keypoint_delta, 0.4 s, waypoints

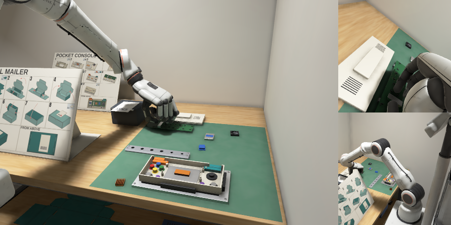R -47 385 862, 3 100 -1, 95 -3 -30, 9, tips 24 45 155, 25 89 157, 9 62 105, -14 57 94, -30 55 84. Base. Camera 1199, -1 36 93, 100 4 0

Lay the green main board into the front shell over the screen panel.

R500501500507500498490500503t500507500i501491500m500500500r500500500l500501499 B500500500
